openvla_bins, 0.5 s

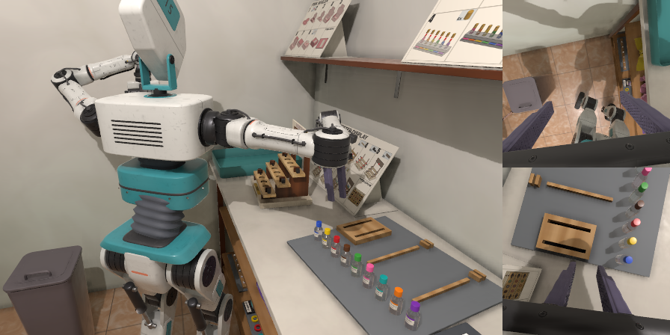R 293 97 1063, 13 98 13, -89 18 -42, 40. L -448 -207 1362, 1 93 36, 98 -9 19, 128. Base. Camera 1407, -1 -93 -36

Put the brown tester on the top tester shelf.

128 129 127 128 128 128 80 129 128 129 128 128 128 255 128 128 85
